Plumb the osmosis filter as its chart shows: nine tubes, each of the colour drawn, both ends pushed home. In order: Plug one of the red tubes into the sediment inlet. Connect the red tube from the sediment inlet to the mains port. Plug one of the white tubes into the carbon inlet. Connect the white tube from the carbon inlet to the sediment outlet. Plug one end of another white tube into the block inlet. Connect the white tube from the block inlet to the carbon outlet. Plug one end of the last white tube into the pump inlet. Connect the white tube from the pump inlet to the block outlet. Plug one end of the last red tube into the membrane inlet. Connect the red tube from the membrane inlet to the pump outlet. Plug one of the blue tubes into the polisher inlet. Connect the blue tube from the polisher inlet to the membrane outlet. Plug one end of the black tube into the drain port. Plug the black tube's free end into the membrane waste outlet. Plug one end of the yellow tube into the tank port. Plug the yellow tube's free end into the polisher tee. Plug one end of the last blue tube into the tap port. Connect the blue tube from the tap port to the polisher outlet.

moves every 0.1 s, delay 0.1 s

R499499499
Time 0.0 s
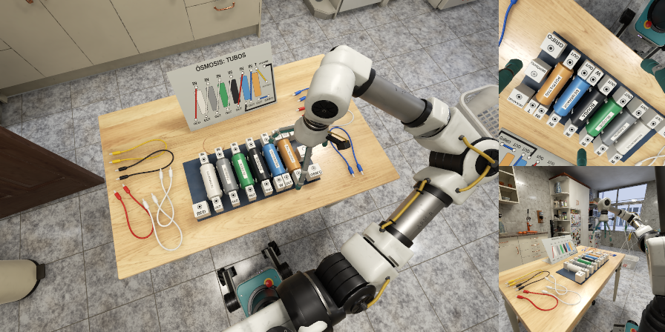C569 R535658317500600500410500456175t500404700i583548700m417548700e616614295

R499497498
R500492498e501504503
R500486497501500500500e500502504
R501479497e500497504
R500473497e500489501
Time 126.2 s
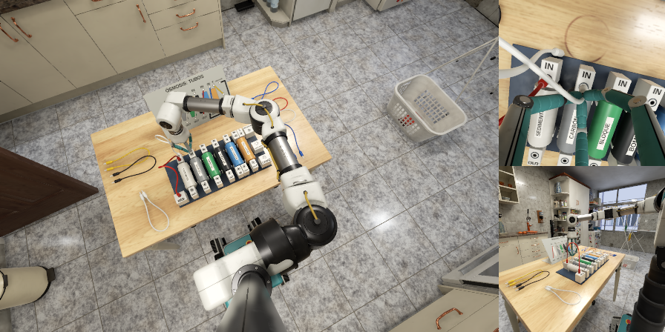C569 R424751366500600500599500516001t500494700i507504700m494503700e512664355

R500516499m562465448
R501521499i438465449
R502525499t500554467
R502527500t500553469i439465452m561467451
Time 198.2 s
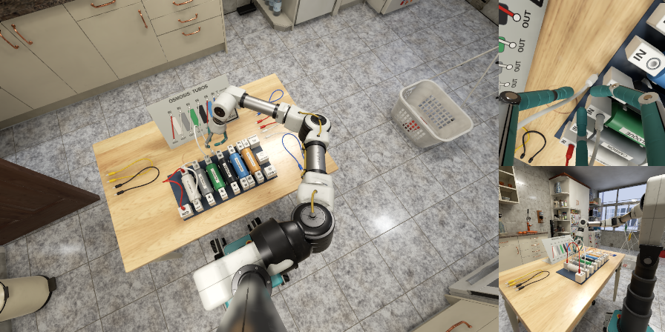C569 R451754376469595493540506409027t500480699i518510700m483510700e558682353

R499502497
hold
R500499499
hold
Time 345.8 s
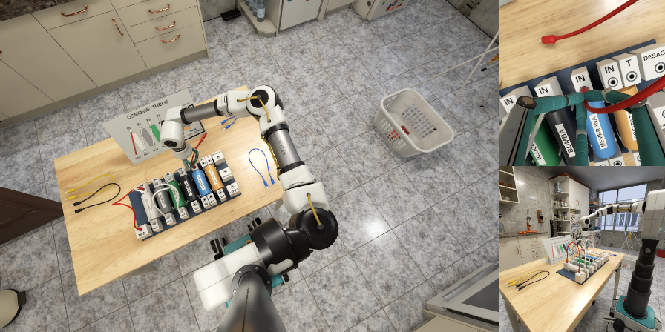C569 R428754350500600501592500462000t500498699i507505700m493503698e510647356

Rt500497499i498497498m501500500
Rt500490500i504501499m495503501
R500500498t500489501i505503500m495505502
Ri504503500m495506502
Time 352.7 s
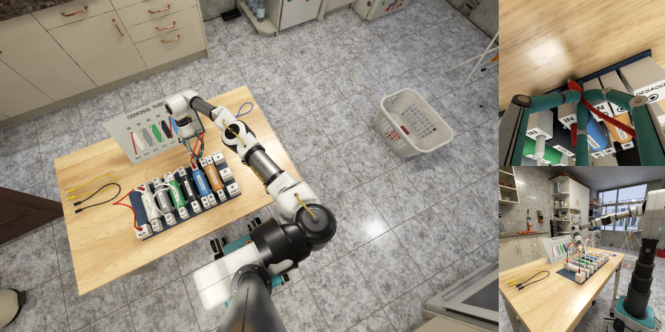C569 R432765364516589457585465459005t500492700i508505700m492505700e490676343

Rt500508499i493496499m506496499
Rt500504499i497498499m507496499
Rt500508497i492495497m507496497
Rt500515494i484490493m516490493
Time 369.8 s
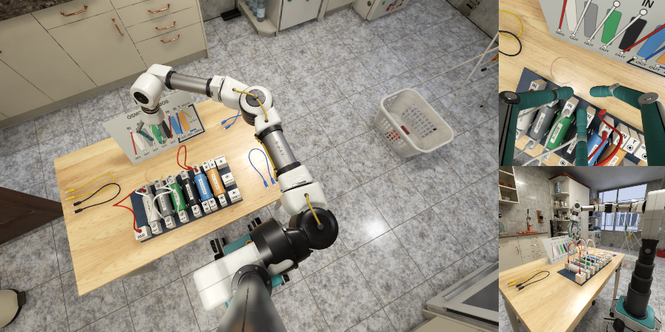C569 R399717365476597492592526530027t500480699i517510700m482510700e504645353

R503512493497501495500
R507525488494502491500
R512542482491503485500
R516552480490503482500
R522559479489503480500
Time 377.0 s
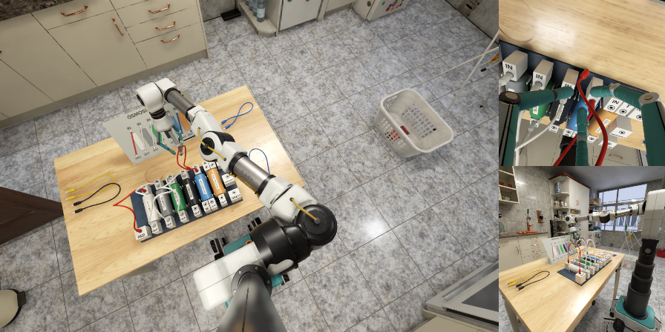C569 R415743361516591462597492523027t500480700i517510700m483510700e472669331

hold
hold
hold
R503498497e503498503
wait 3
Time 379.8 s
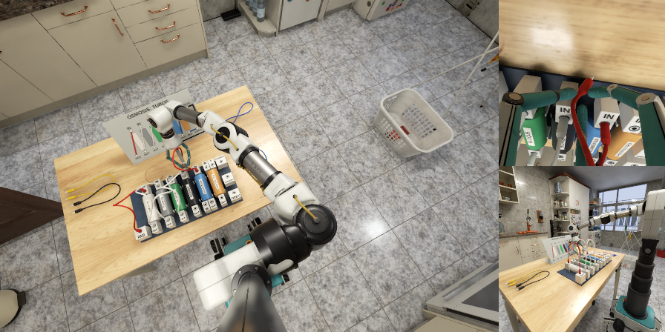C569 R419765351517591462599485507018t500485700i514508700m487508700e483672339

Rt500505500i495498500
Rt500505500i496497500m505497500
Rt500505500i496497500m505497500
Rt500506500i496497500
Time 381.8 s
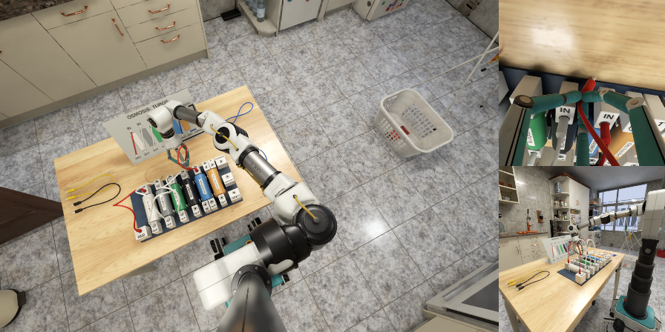C569 R418765351517591462599485507001t500493701i504504700m494506700e483672339

R498490498
R495480498
R492467498501500500500
R491459497502500500500
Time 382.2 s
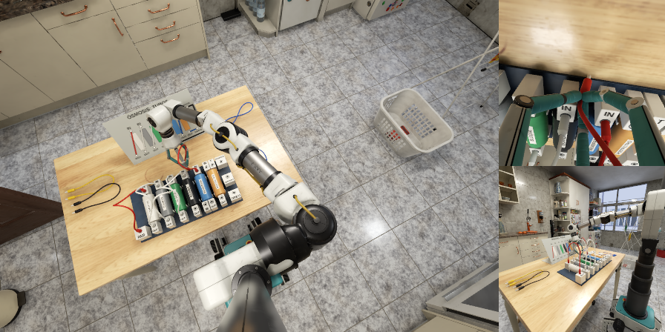C569 R418763351516591462599485507001t500493701i504504700m494506700e483671339

R490452495505502501500
R488446493508503503500
R487440489512505504500
R487438486514506505500e519439511
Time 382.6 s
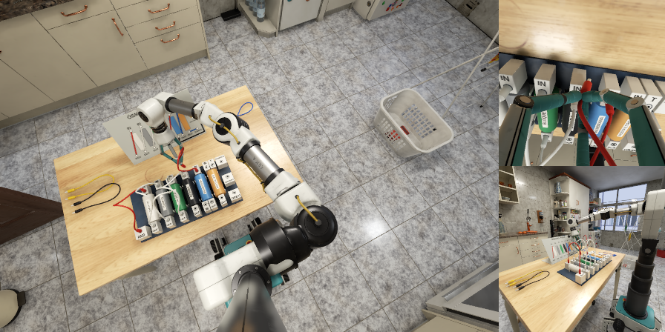C569 R414748351515593466599486505001t500493701i504504700m494506700e485660343

R488440485515506505500
R490447486514506505500
R491460489511505504500
R493472492507503503500
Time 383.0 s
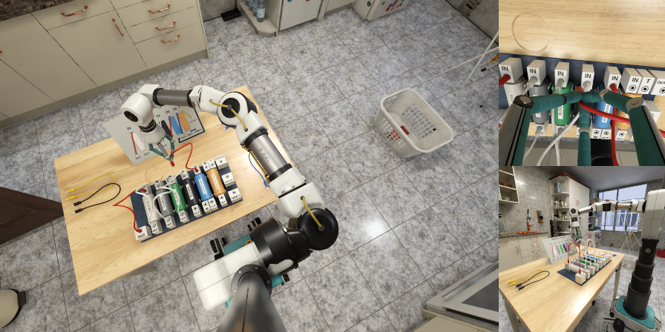C569 R410729348508598482600492496000t500493700i504504700m497507700e491640346

R496484495504502501500
hold
hold
hold
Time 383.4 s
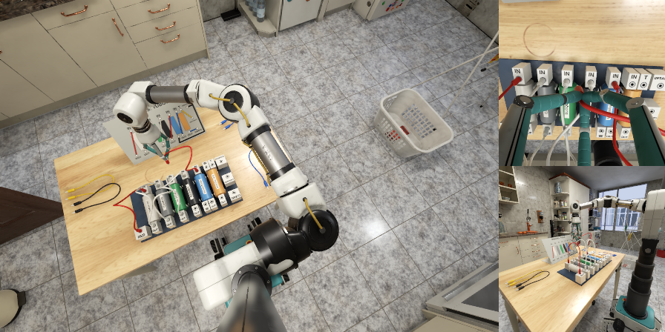C569 R408722347505599488600494492000t500493700i504504700m497507700e492633345

hold
hold
hold
R499499499
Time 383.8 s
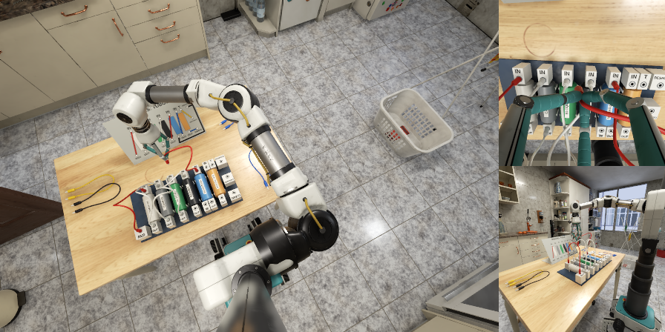C569 R408722347505599488600494492000t500493700i504504700m497507700e492633345

hold
hold
hold
R504490490502497501500
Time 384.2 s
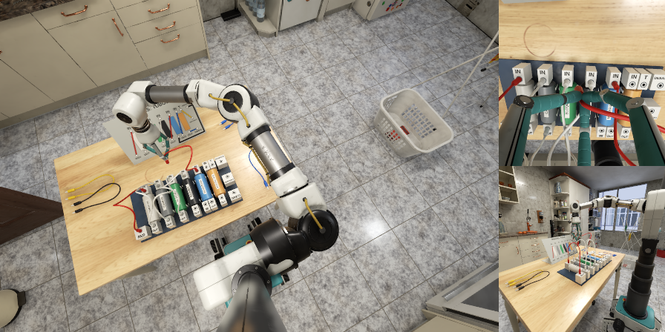C569 R408722347505599488600494492000t500493700i504504700m497507700e492633345

R508480482505495502500
R514469471507491503500
R519466464508488503500
R524470459507483503500
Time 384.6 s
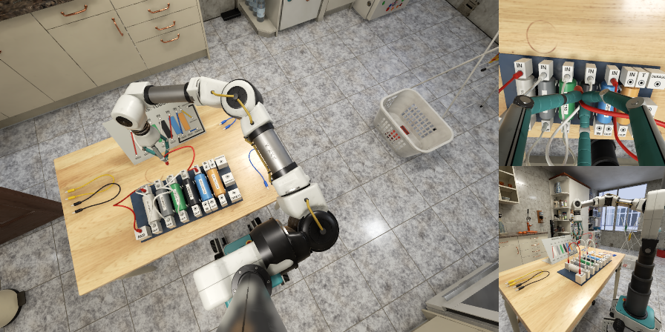C569 R410716341503600494600497499000t500493700i504504700m497507700e497623345

R528478456505479503500e524470500
R532488454503473502500
R534498453501469501500
R534509453500466500500
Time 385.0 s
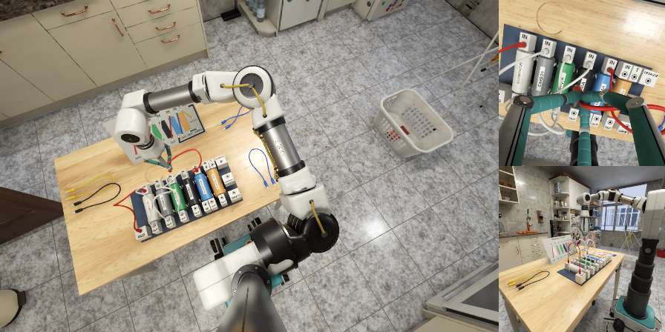C569 R418709330500600500598500520000t500493700i504504700m497507700e503616345

R533517455500466499500
R530526457500466499500
R528534458500467499500e500514506
R524541461499469499500e494518505
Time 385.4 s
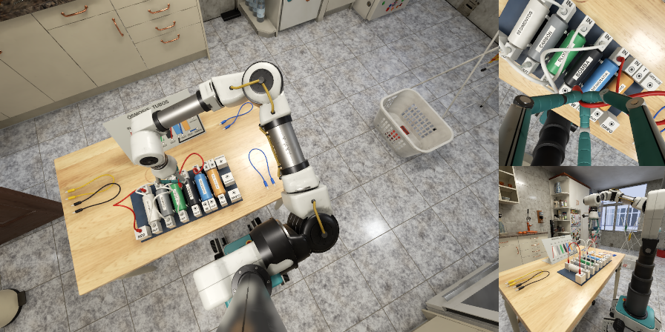C569 R429714315499600501583500556000t500493700i504504700m497507700e508616347

R520544465499472499500
R514545471499478500500
R510545476500484500500
R505541482500491500500
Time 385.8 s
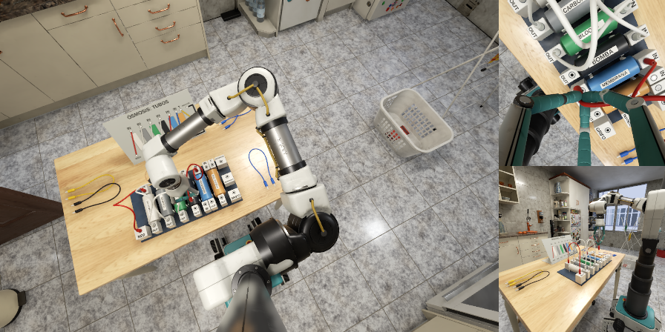C569 R436729303500600500560500580000t500493700i504504700m497507700e504622349

R501535486
R499526491
R498518494
R499509497
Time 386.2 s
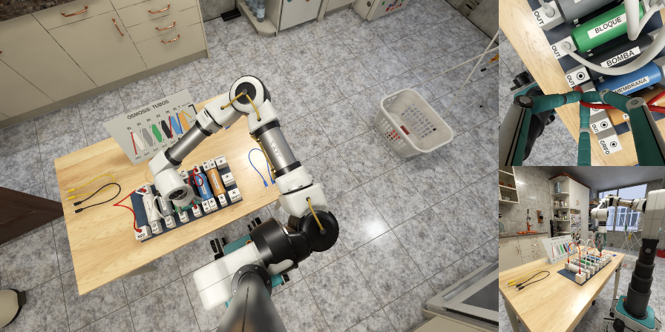C569 R438741298500600500553500585000t500493700i504504700m497507700e499629348

hold
hold
hold
R495502501
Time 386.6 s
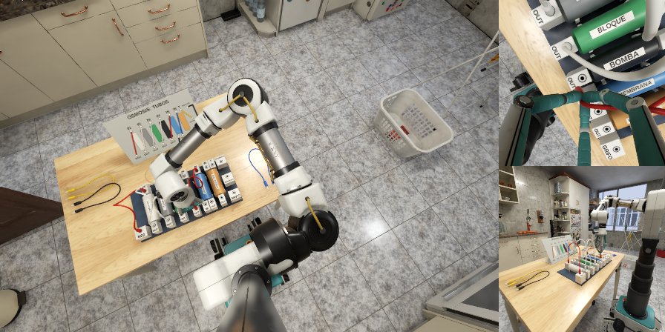C569 R437744298500600500553500585000t500493700i504504700m497507700e498631348

R491504504
R489507505
R490508505
R494509502
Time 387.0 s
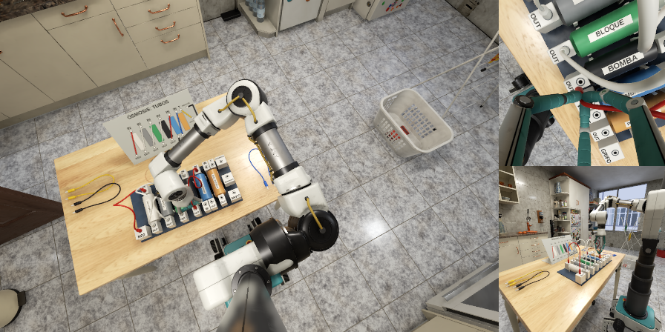C569 R435745299500600500553500585000t500493700i504504700m497507700e497632348

R498509500
R501508498
R501507497e499501500
R501504495
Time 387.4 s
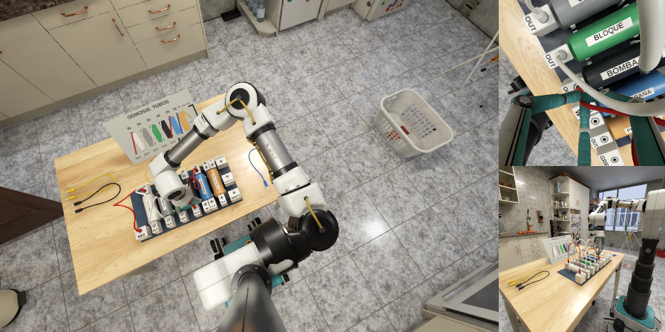C569 R434748300500600500553500585000t500493700i504504700m497507700e496635348

R500502494
hold
hold
hold
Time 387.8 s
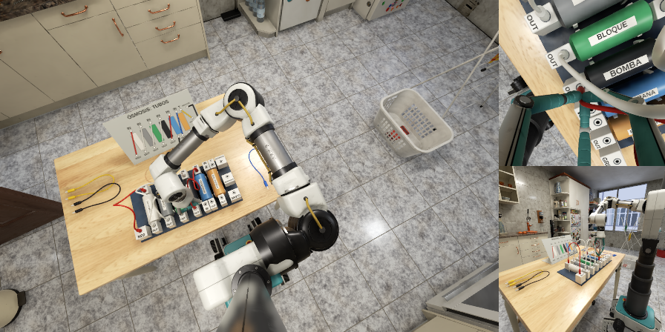C569 R434749299500600500553500585000t500494700i504504700m497507700e495634348

Rt500519492i480487490m517485491
R501501498t500516494i484489492m513488493
R501502498t500514495i487491494m510489495
R501503498t500512496i489492495m508490496
R500504499t500511496i490493495m506491496
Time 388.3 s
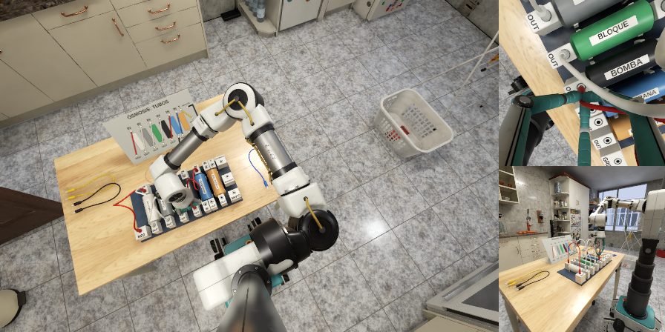C569 R434749298500600500553500585000t500493700i504504700m497507700e495634348

R500505499t500510497i491494496m505492497
Rt500509497i492494497
Rm504492498
Ri493495497
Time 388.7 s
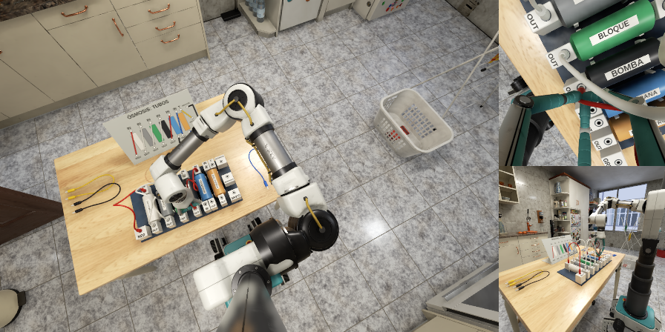C569 R434750298500600500553500585000t500493700i504504700m497507699e495634348

Rt500508497
Rm503493498
hold
R500505499t500520492i479487489m518484490
R500509499t500537482i459475474m538473475
R501515499t500552467i442465451m555463453
R501520499t500553466i440465448m557462450
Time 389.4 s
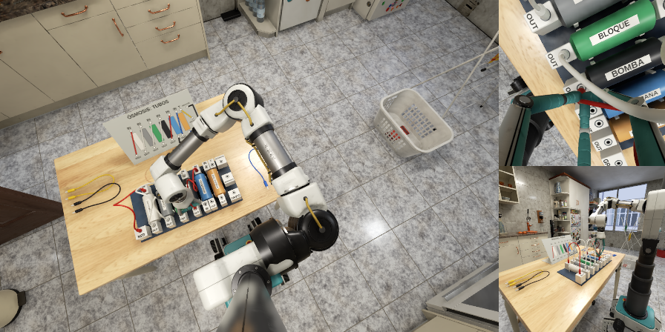C569 R434751299500600500553500585000t500496699i503502699m498507698e494636348

R501524499
R500526500m556462452
R499524501t500551469m556463454
R499512500t500536478i446480459m532468469
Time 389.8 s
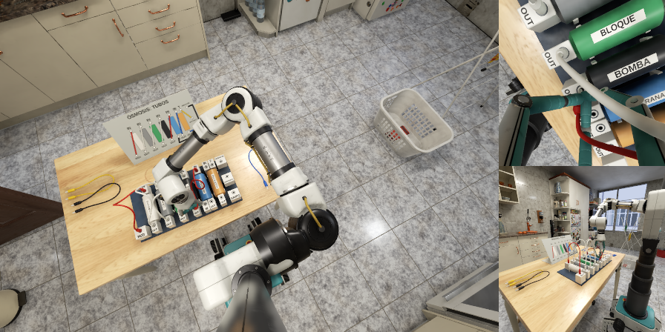C569 R435757299500600500553500585010t500507692i501489695m517503689e492639348

Rt500505501i485504498m489491513
R501500498t500497508i494509507m481496521
R500495499t500492510i498512509m477498520
R499485498t500490508i498512505m477497514
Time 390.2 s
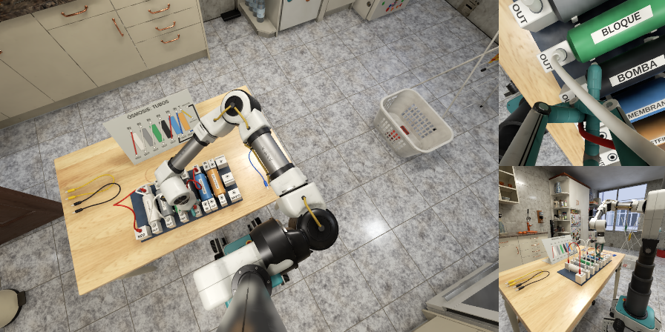C569 R435760299500600500553500585065t500532682i474473680m546489673e493641348

R498480498t500492506i496510502m480495511
Rt500493504
Rt500498501i489506495m486492505
R500498499t500503497i483503490m492489500
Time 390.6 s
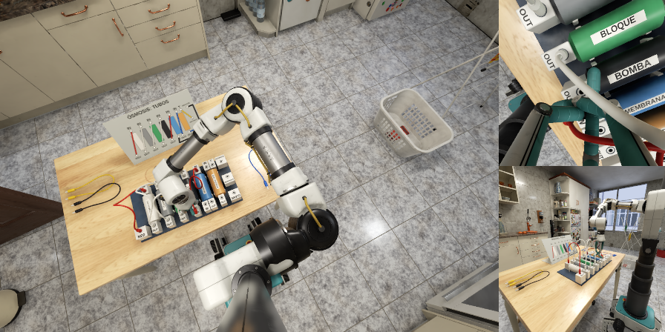C569 R435755298499600500553500585060t500530685i477474684m544491677e494638348

Rt500507495i479501486m496486497
Rt500510493i476499483m499485495
Rt500513490i473497479m502483491
Rt500514489i472496478m503482490
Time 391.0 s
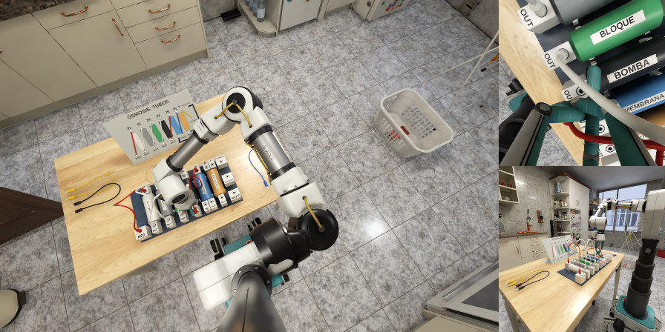C569 R435755298500600500553500585065t500532683i475473681m546489674e494638348

Rt500513490i473497480m502483492
Rt500512491m501484494
hold
hold
hold
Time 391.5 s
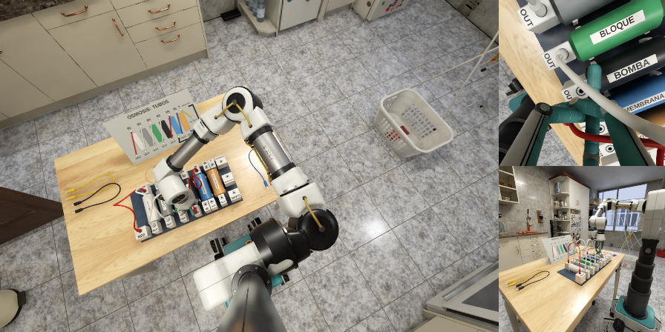C569 R435755298500600500553500585068t500533681i473472679m548488672e494638348

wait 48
Rt500511492i476496482m502487494
Rt500501499i486501492m493492502
Rt500473512i515518511m467508519
Rt500455517i543534520m444521526
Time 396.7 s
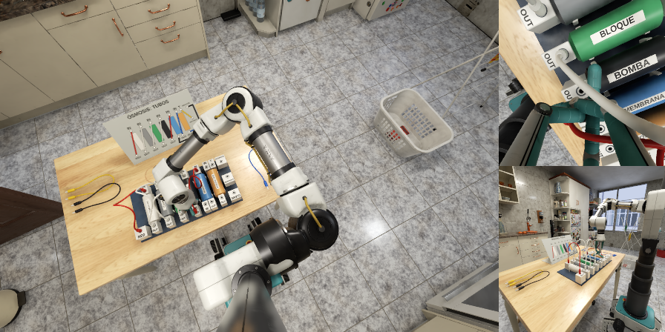C569 R435755298500600500553500585063t500530683i476472680m546489673e494638348

Rt500447517i547537519m442523526
Rt500461510i535531512m452519515
Rm472507506
Ri502507501
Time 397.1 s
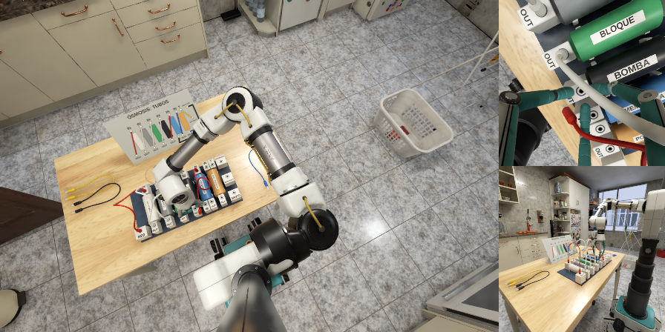C569 R435755298500600500553500585029t500478699i521507699m487513699e494638348

Rm495498500
hold
hold
hold
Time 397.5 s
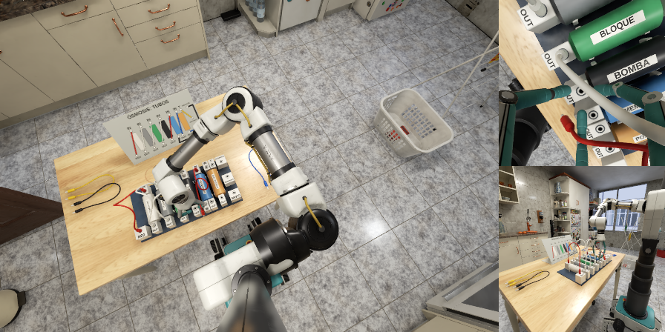C569 R435755298500600500553500585035t500476700i521512700m479512699e494638348

hold
hold
hold
hold
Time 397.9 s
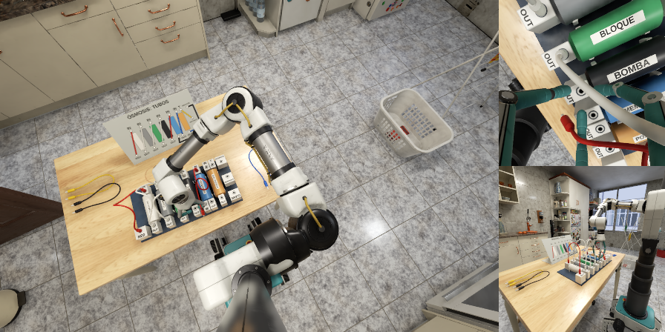C569 R435755298500600500553500585035t500476700i521512700m479512699e494638348

hold
hold
hold
R503498499500496500500
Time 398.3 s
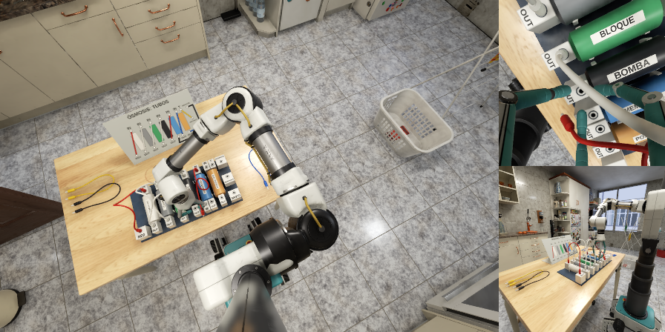C569 R435755298500600500553500585035t500476700i521512700m479512699e494638348

R506498499500492500500
R510497499500487500500
R513496498500484500500
R514495497500481500500
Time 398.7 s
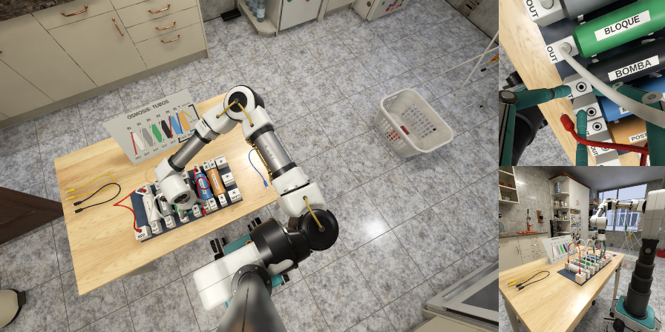C569 R437755298499600500545500589035t500476700i521512700m479512699e495638348

R514494496500480500500e509492503
R513493495500479499500e507493502
R512491494501479499500
R510490494501480499500
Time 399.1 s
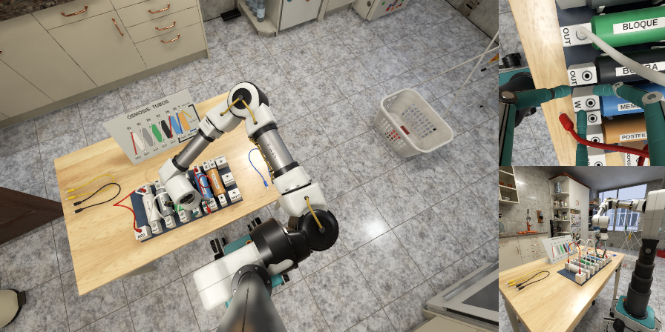C569 R442753297499600500523500597035t500476700i521512700m479512699e498635349

R510491494500481500500
R508493495500485500500
R506495496500489500500
hold
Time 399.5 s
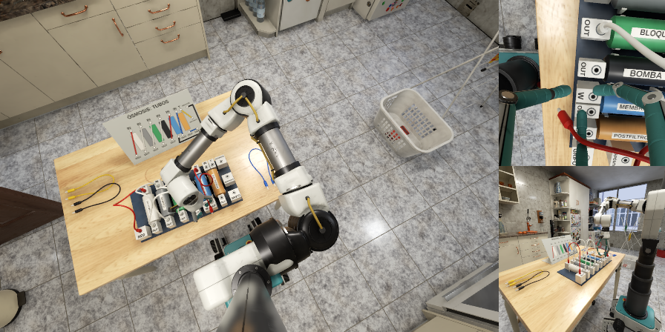C569 R445750296500600500502500600035t500476700i521512700m479512699e500633350

hold
hold
hold
hold
R497500501
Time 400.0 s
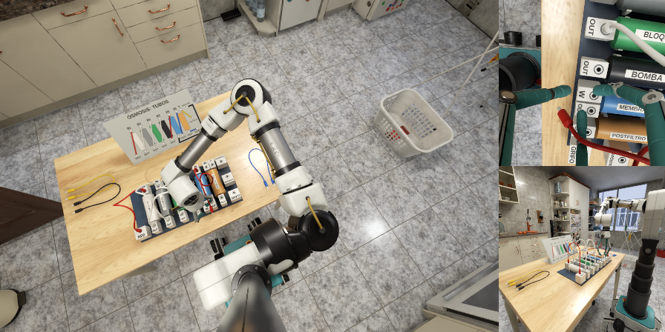C569 R446750296500600500499500600035t500476700i521512700m479512699e500633350

R494500504
R491501508
R490502510
R489502512
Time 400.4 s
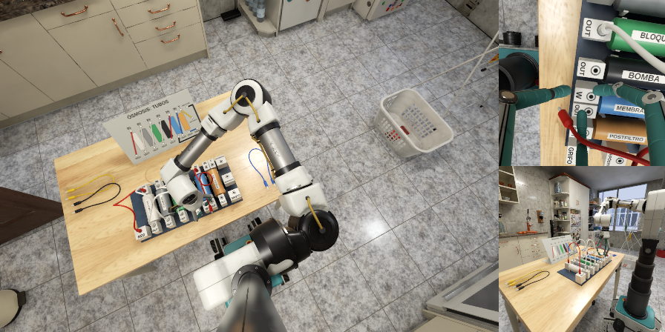C569 R444750297500600500499500600035t500476700i521512700m479512699e500634350

R488503512
R488503512
R488503512
R489504512
